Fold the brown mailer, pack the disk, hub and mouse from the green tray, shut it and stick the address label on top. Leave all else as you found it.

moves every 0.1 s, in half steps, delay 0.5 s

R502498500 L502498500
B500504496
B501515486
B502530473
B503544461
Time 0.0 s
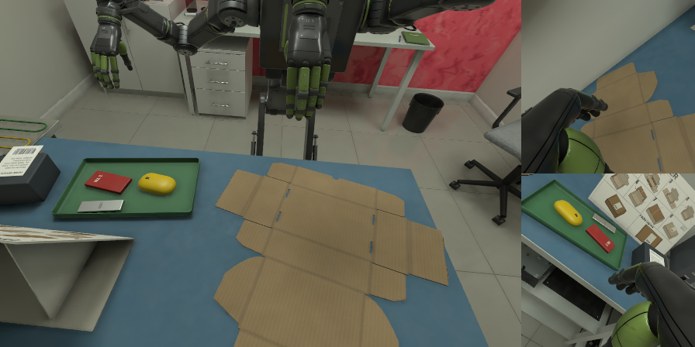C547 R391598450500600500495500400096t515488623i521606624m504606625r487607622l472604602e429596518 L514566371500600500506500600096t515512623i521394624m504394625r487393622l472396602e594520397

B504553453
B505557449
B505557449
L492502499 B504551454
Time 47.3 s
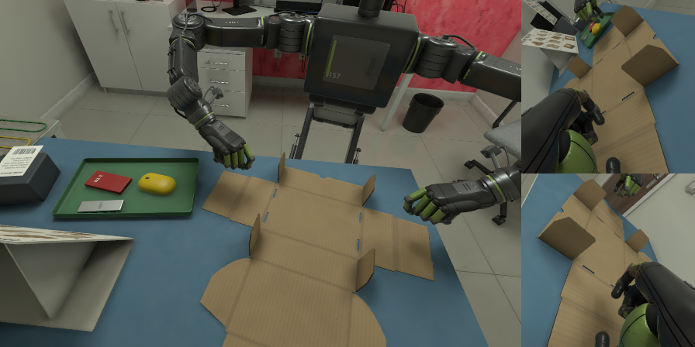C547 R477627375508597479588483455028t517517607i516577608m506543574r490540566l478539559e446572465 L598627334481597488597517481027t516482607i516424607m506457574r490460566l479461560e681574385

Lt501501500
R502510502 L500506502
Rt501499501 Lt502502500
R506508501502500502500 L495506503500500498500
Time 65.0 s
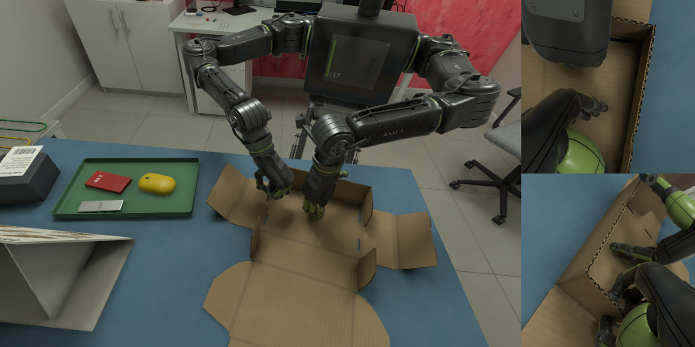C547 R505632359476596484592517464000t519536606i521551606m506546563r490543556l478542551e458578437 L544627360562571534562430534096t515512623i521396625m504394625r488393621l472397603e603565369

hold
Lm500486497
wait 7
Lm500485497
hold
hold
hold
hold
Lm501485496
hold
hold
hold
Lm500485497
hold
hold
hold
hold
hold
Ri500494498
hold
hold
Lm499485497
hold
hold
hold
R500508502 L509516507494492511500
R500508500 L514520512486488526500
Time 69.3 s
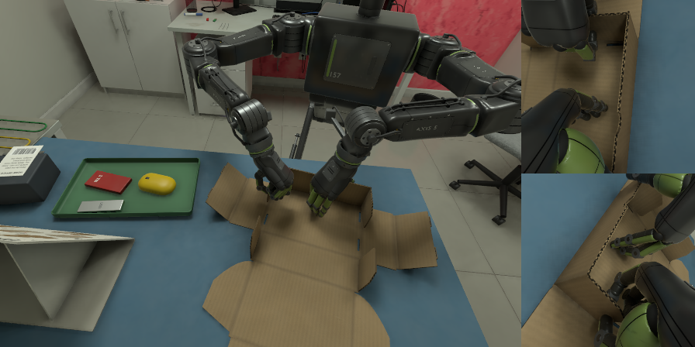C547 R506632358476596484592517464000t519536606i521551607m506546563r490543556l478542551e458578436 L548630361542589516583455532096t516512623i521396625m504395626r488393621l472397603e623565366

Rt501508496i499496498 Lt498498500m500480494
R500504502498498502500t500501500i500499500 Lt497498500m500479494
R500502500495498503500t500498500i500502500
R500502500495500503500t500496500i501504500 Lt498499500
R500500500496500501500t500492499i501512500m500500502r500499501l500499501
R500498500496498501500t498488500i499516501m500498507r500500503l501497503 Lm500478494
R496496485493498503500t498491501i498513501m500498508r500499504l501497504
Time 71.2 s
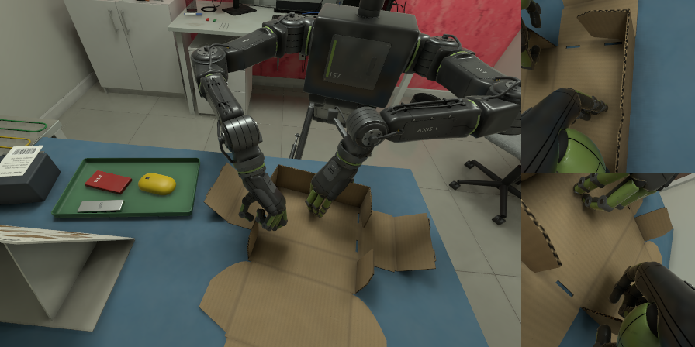C547 R497628330469588463592517464013t517527606i517566608m506544574r490540566l479539559e469580423 L548630360542590515584456532096t516509623i521396625m504390624r488393621l472397603e624566366

Rt500504500i500495500 L504512503t497498500m501489498
Rt500504500i500495500 Lm501489499
Rt500504500i500495500 Lm501490499
Rt500503500i501495499
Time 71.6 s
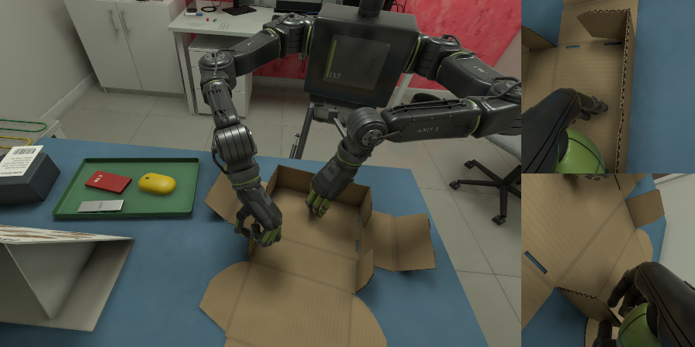C547 R495627324468586460592517464007t517530606i518560608m506544574r490540566l479539560e471580421 L548630360541590515584456532096t516509623i521396625m504391624r488393621l472397603e624566366

Rt500503500 Lt497499501m501491499
R503494508496498501500t500500499i500498499
R508484525490498503500t501506496i501493496m500500498r500500498l500500498e470488528
R512476542484498502500t502512493i503488492m500500497r500500497l501500497e453484548 Lm500492498
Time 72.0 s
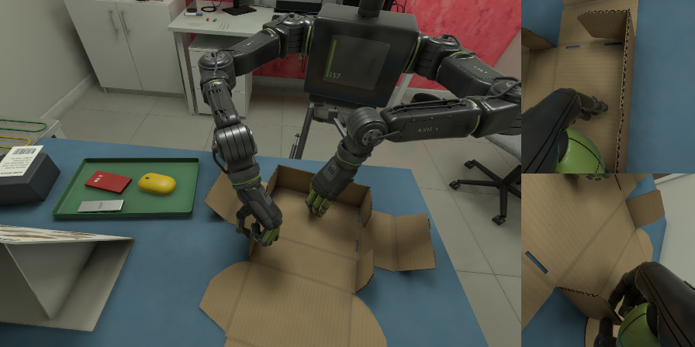C547 R495627324468585459592518464000t517534606i519555608m506544574r490540566l478539560e471580421 L548630360541590515584456532096t516508622i521396625m504391625r488393621l472397603e624566366

R515476551482496501500t502514491i503487490m500500497r500500497
R516482555482496501500m500500497r500500497l501501497 Lm500493498
R520488555482496501500t501515492i503485490m500500497r500500497 Lm499493499
R522500556483496504500m500500497r500500497l500500498 Lm497493500
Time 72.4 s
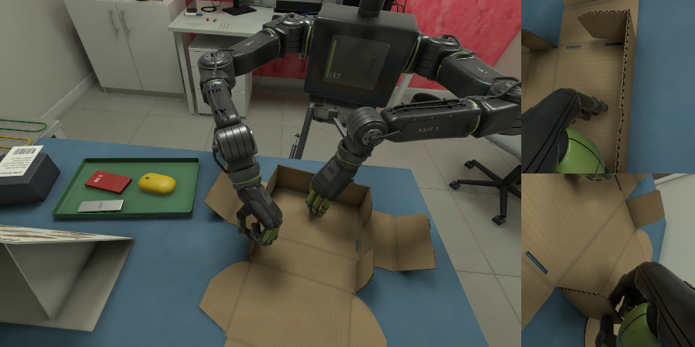C547 R495627325467584457592518464000t517536606i519552608m506544574r490540566l478539560e468579424 L547629360541590515584456532096t515510623i521396625m504391625r488393621l472397603e624565366

R522510556483496504500t501515491i503485489m500500497r500500497l500500498 Lm497493500
R520522555484496502500 Lm496494500
R519534551486496502500t503515491m500500497r500501497l500501498 Lt500497500
R514538540488496502500 Lm495495499
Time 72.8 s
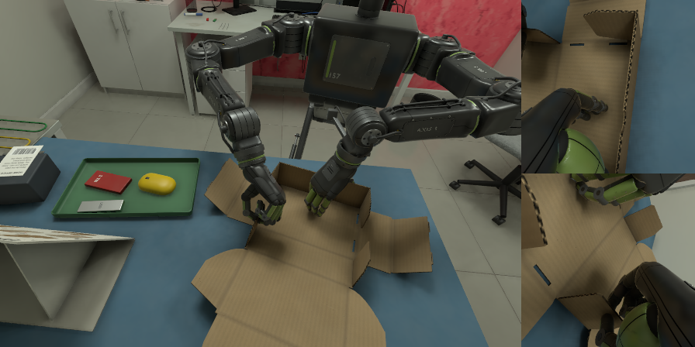C547 R497623335467577445592514464000t518537606i519551608m506544570r490540562l479540556e458578436 L547630361541590516584456531096t514511622i521396625m507392625r488393621l472397603e624566366

R507528521
Ri504484487m500501498r500501499l500501498 Lm494496500
R502514498 Lt500499500
Lm494496500
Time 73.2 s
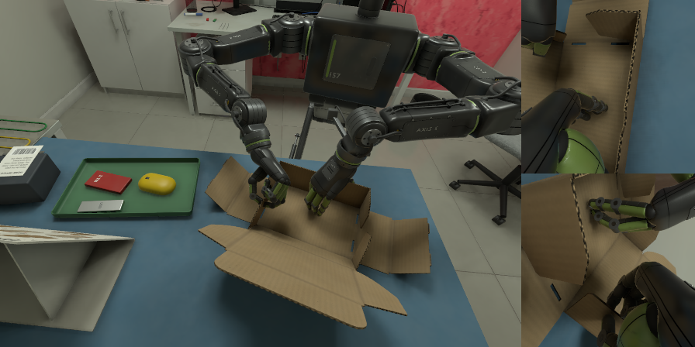C547 R501624346467567434593511464000t516537606i519551609m506544566r490540559l479540553e452582446 L547629361541590516584456531096t514510623i521396625m507392625r488393621l472397603e623566366

Rr499501499
Lm495496500
Lm495497500
L507512495501498492500
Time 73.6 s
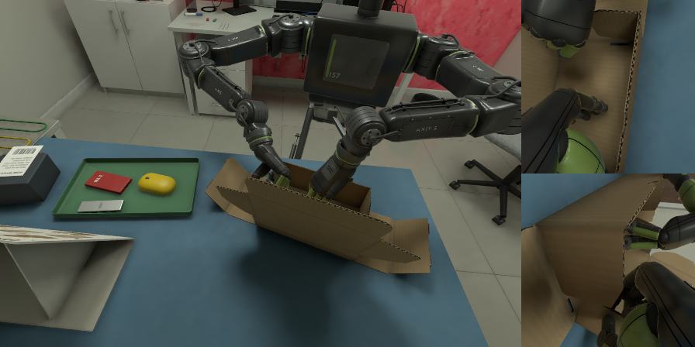C547 R502626350467563430593510465000t516537606i519551609m506544564r490541557l478541552e452584449 L547630361541590516584456531096t515509623i521396625m506392625r488393621l472397603e623566366

hold
L509512495m496497500
hold
Rt504515493r500501499
Lm497498501
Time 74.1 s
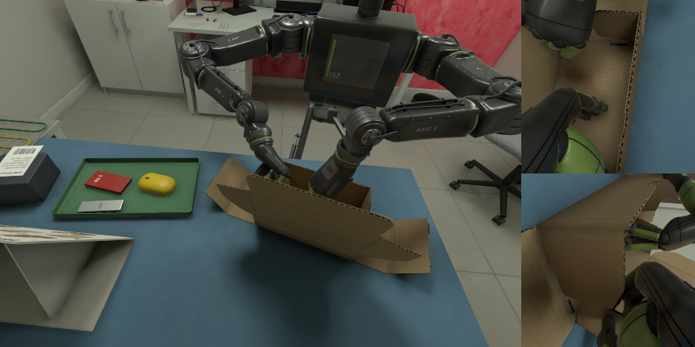C547 R503627350467563430593510465000t516537605i519551609m506545563r490542556l478542551e452584449 L547630361541590516584456531096t516509622i521396625m504392625r488393621l472397603e623566366

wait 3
Lm498498500
hold
Lt498499500
hold
Lm498499501
Lt498498501
Ri504484486
Lt497498501
Lm498499501
hold
Lt498496501
Lm498500501
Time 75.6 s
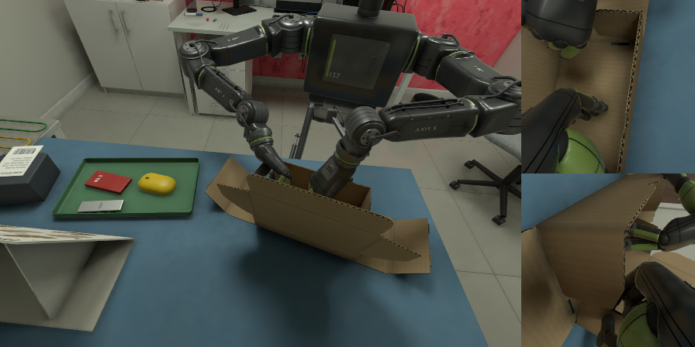C547 R503627350467563430593510465000t517537606i519551609m507545562r490543556l478542550e452584449 L547630361542590515584455531096t515511623i521396625m504393625r488393621l472397603e623566366

Lt498496500
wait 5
Rt503514494 Lm498500500
hold
hold
Lm499501501
hold
Lt499499500
hold
Lm498501502
hold
hold
hold
Lm498501501
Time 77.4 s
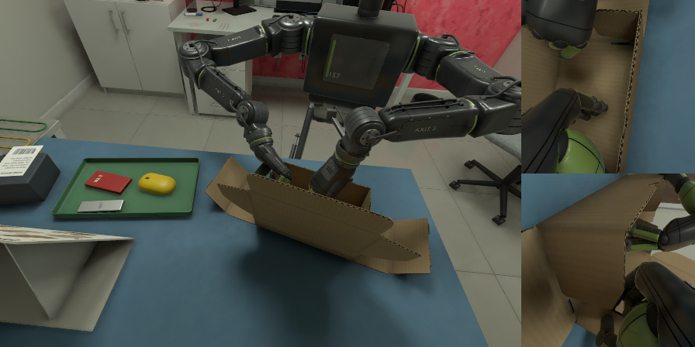C547 R503627350467563430593510465000t518537606i519551609m507545562r490543556l478542550e452584449 L547630361542590515584456531096t516509622i521396625m504393625r488393621l472397603e623566366

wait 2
R501516504500504502500t504517491i505482483 L508514497503506494500
R501520510497510504500t504521488i506480480 L507514495503516496500e490500501
R500522512495512503500i506479479 L507516495503518496500e490502501
R500522512495512503500t504522487e501522508 L507516495501518496500t496499500e494512497
R500522512495514503500 Lm500498500e494510499
R499518510495512503500 Lm500496500
R499514508500508502500 Lm500495500
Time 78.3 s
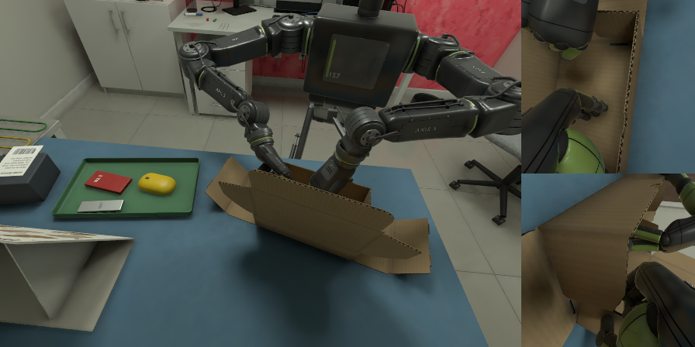C547 R503628351464562430592510462000t518537606i519551608m507545562r490543556l478542550e451586450 L547630361542590513586456527096t517509622i521396625m503395626r488393621l472397603e623565366

Lt496498500m500494500
R498506502 Lm501493500
Lm501492500
L508512499503502494500t496499500
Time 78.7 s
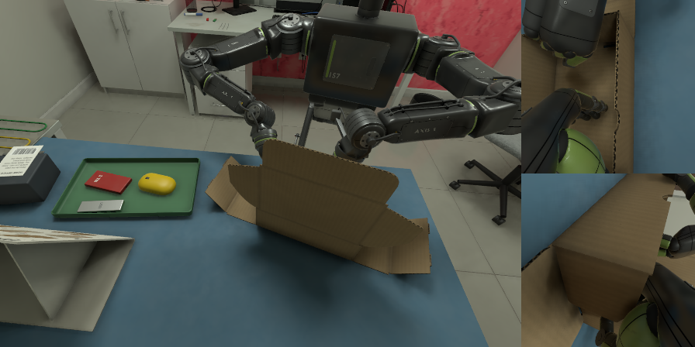C547 R503630353457557430588510454000t518537607i519551608m507545562r490543556l478542550e452592452 L546630360542590508588457520096t516509622i521396625m503398626r488393621l472397603e623566366

Lm501491499
Lm500490499
L508514501
Lm501489499
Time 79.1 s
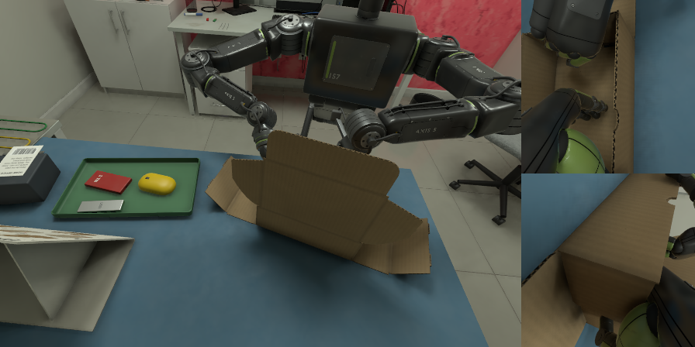C547 R503631354457557430588510453000t518537607i519551608m507545562r490543556l478542550e452592452 L547630360542590509588457520096t516508622i521396625m504397626r488393621l472397603e623566366

Lt496499500
Lm501488498
Lm501487498
hold
Lt496499500m501486498
hold
Lm501485498
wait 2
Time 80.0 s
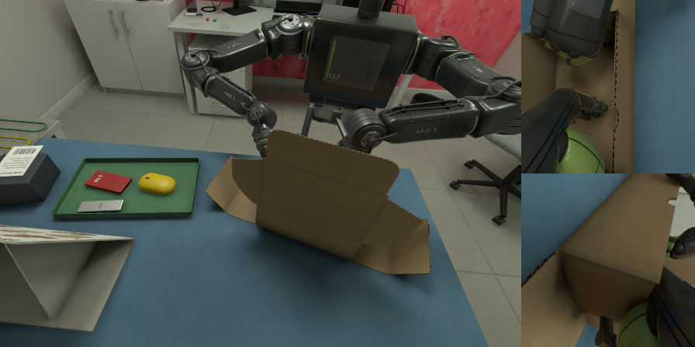C547 R503631354457557430588510453000t518537607i519551608m507545562r490543556l478542550e452592452 L547630360542590508588457520096t515509622i521396625m504396625r488393621l472397603e623566366

Lm501484497
hold
Lm500483497
hold
hold
Lm500482496
hold
hold
Lm500482496
Lm500481496
hold
Lt498499500
hold
Lm500480495
hold
hold
Lm500480495
Lt499500500
Lm500479495
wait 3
Lt498499500
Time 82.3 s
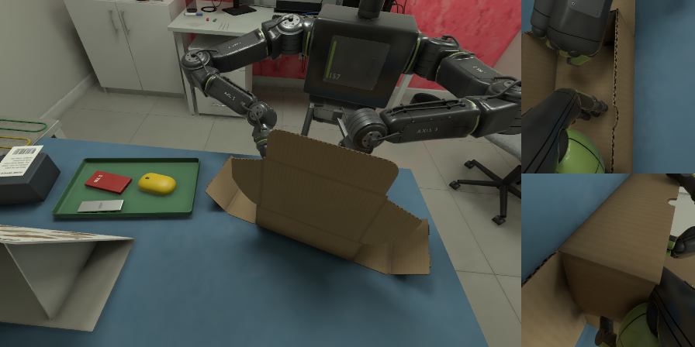C547 R503631354457557430588510453000t518537607i519551608m507545562r490543556l478542550e452592452 L547630360542590508588457520096t515508622i521396625m504395625r488393621l472397603e623566366

hold
Rt503522485
Lm500478494
hold
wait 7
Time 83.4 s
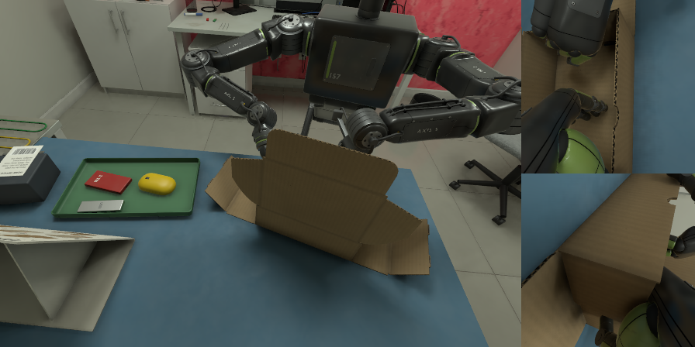C547 R503631354456557430588510453000t518537607i519551608m507545562r490543556l478542550e452592452 L547630360542590508588457520096t516508622i521396625m504394625r488393621l472397603e623566366

hold
hold
Lm499478494
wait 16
R493506503489510508500
R489506505480516513500
R492504503484512510500 Lm500481495
hold
Lt501503501m500484496
Lt501504501m500485497
hold
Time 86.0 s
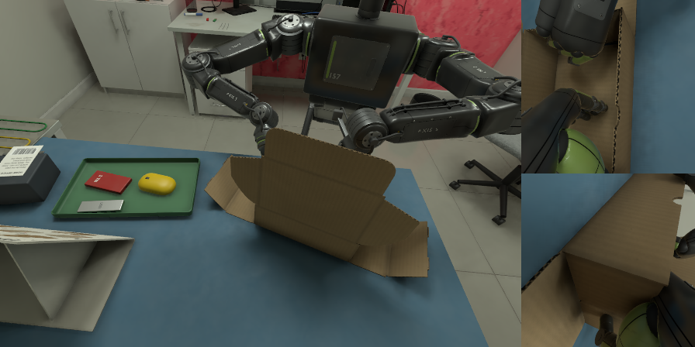C547 R502630354450549429585510448000t518537607i519551608m506545562r490543556l478542550e452596453 L547630359542590508588457520096t515508622i521396625m504390624r488393621l472397603e623566366

Lm500486497
Lm500487497
R498508502 Lm500488498
Lm499489498
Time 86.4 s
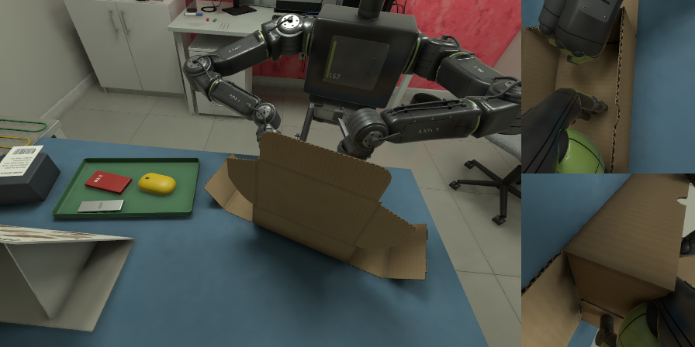C547 R501630354449548429584510447000t518537607i519551608m506545562r490543556l478542550e453597453 L547630359542591508588458520096t514511623i521396625m504390624r488393621l472397603e623566366

L504516503t500498500
R498508502495502503500 L505508505m499489498
R498508502495502505500 L505500507505500493500m499490498
L507488511505496493500m500492498
L500474512503494496500t500498501i500501500m501498499r500503500l500501501
L482454497499504504500m501507501
L467438477498514512500t500495501i500504500m500514502r500506500l500503502
R498508502495500503500 L469434463497520518500m500512501
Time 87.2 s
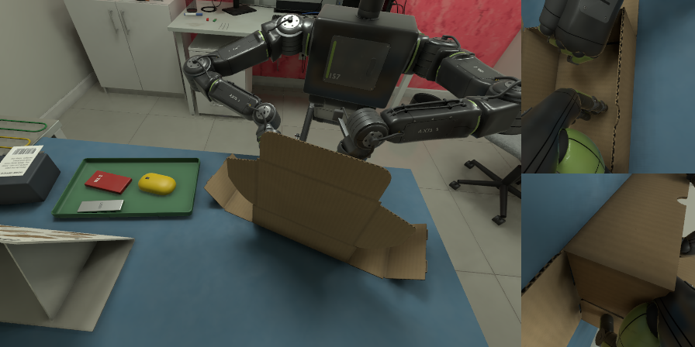C547 R501630354449547428584510446000t518537607i519551608m506545562r490543556l478542550e453597453 L547629360542590508588457520096t516511623i521396625m504389625r488393621l472397603e624565366

L485440462497524522500t499494501m500513501r500506500l500503501
L518452460498526526500m500505500l500503502
Rt502522485i505479480 L544464460502528531500t500494500i500503498m500505500r500506500l500504502e573516496
L560472460503530533500t500496500m500505500e583526500
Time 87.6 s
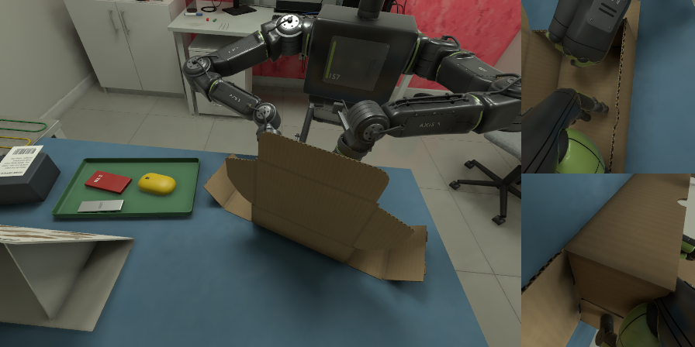C547 R501630354448547428584510446000t518537607i519551608m506545562r490543556l478542550e453597453 L545623359541591509589458518096t516509624i521401626m504388624r488396621l472398604e622563366

L566476459501530535500t500496500i501491498m500505500r500506500l500503501e584532506
L570484460501528533500t500496500m500505500r500505500l500504502
L570488460503526533500t500496500m500505500r500506500
L573500458505520533500t500496500i500499500m500505500r500505500l500505502
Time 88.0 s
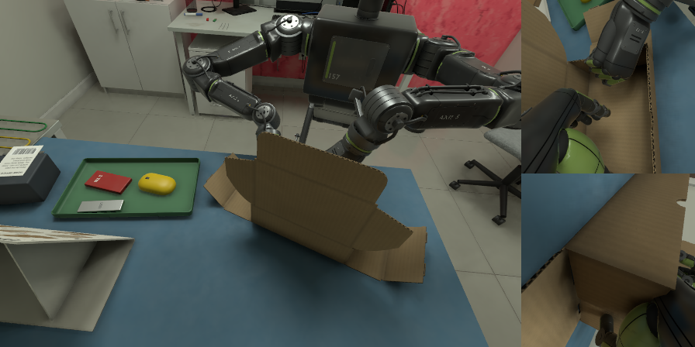C547 R501630354449547428584510446000t518537607i519551608m506545562r490543556l478542550e453597453 L544611350525597501597475502085t515503625i521405627m504401625r488403621l472403606e631564366

L575512456506514531500t500496500m500505500r500506500l500507501
L577520456506512529500t500496500m500505500
L575524458504512529500t500491500m500505500r499505500l500504500e530538514
L575524458504512531500t500496500m500505500r499505500l500503500e522530513
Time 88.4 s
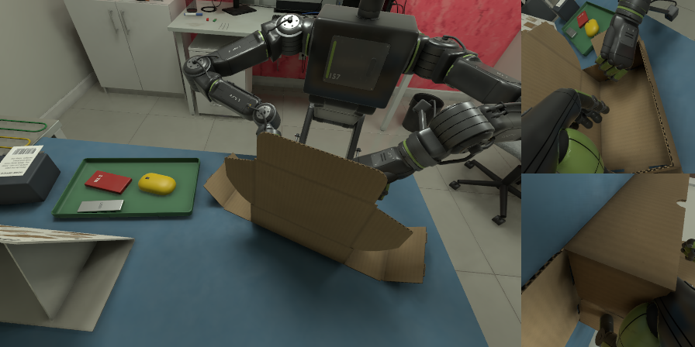C547 R501630354448547428584510446000t518537607i519551608m506545562r490543556l478542550e453597453 L555607342503600500598497482081t515498625i521397625m504407625r488409621l472407608e644570367

L575524458506512531500t500491500m500505500r500505500l500504500
R498510502 L575526458506512529500t500497500m500505500r500505500l500504500
L566530463506512529500t500497500m500505500l500504500
L537548479511506534500t500498500m500505500
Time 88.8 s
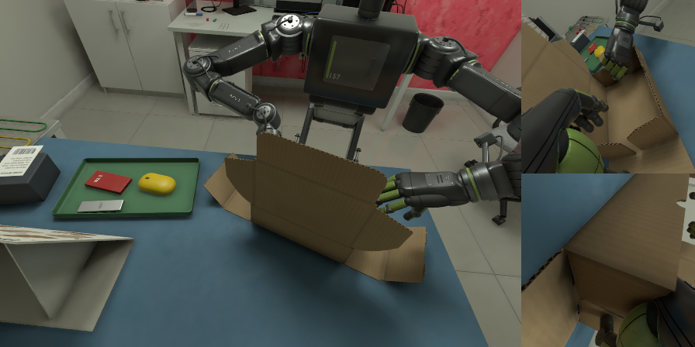C547 R501630354448546428584510446000t518537607i519551608m506545562r490543556l478542550e453597454 L573610332476597506592524470072t515493625i521396625m504414625r488416621l472415609e657582371

L511560495515502535500t500497500
L500542502511502520500t500501500i500502501m500501500r500492500l500493500
Lt501490498i499509502m500503499r500493500
L497498504500500500500t500499500i500507500m500501500r500502500l500502500
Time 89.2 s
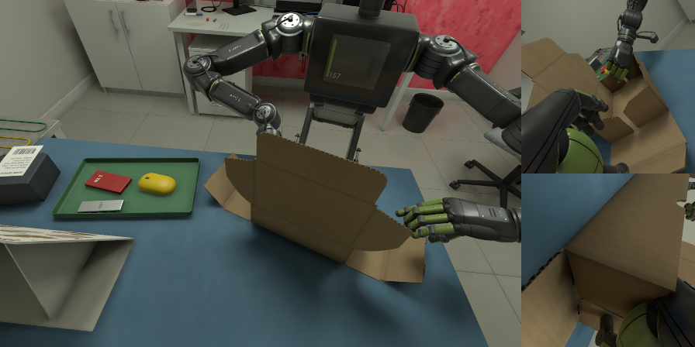C547 R501630354448546428584510446000t518537607i519551608m506545563r490543556l478542550e453597454 L586614323457590511582544464062t515485625i521396625m504419625r487422621l472419609e658587372

Li500507499m500500501r500505500l500503500
L500498502i500504498m500499500r500505500l500503500
Li500508499m500499500r500502500l500502499
Li500512500
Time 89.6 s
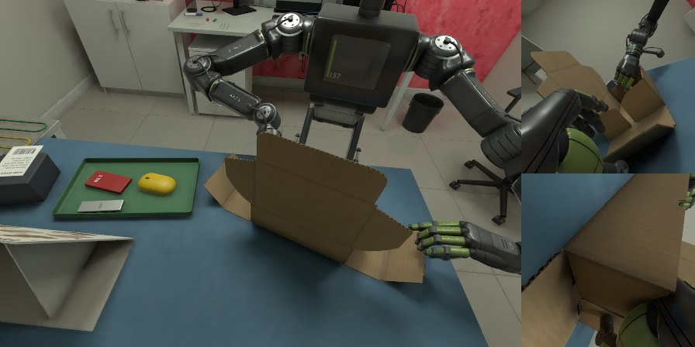C547 R501630354449546428584510446000t518537607i519551608m506545562r490543556l478542550e453597454 L591624321438576521569565467057t515484625i521397625m504424625r487419621l472417610e649595371

L497498504i500512500
L495498503t500496499i500502500m500501500
Lt501480496i500506500m500505499
Lt500501500m499500500
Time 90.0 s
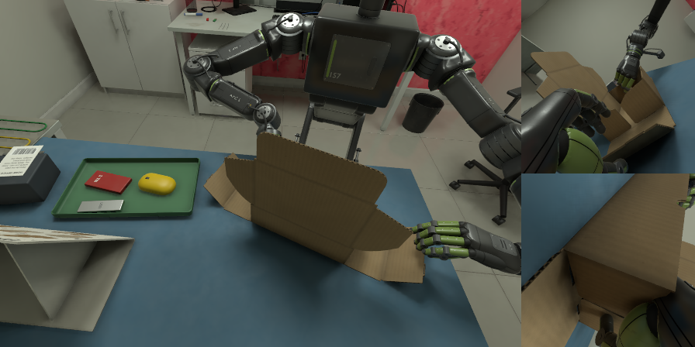C547 R501630354448546428584510446000t518537607i519551608m506545562r490543556l478542550e453597454 L591624321438576520569565467050t515482625i521408625m504425626r487422621l472419610e649595371

Lt500494499i500508499m500502499
Lt499510502i500503500m500498501r500501500l500501500
L500498500t500509500i500498500m500496500r500499500l500498500
L498498498t500506501i500499501m500499501r500501500l500501500
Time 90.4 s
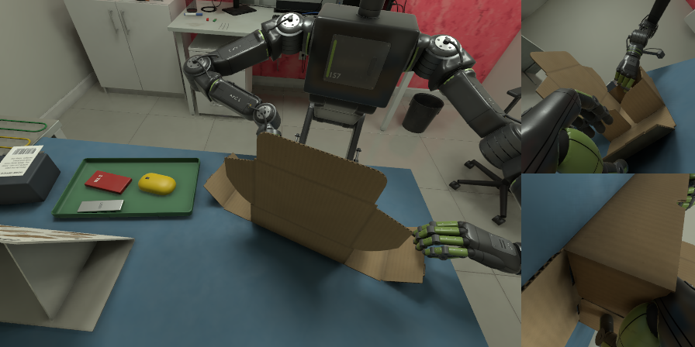C547 R501630354448546428584510446000t518537607i519551608m506545562r490543556l478542550e453597454 L590624321438576520569565467043t515480624i521419625m504425625r487423621l472422609e649595371

L498498498t500507500i500496500m500496500r500496500l500496500
L498498498i500497500m500497500
L498498498r500497500
Lt500501500
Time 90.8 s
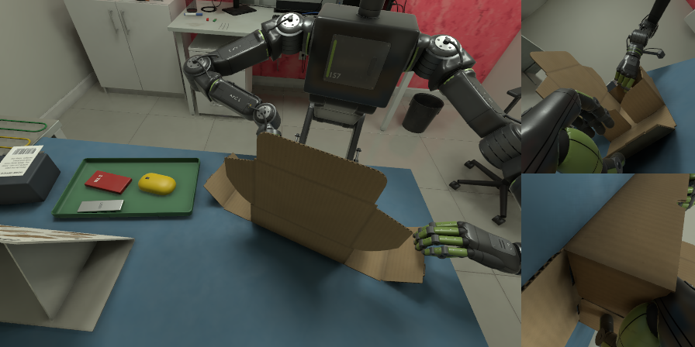C547 R501630354448546428584510446000t518537607i519551608m506545562r490543556l478542550e453597454 L590624321438576520569565467033t515475624i521426625m504427625r487424621l472422609e649595371

hold
hold
hold
L500498502t500498500i500501500m500501500r500501500l500503500
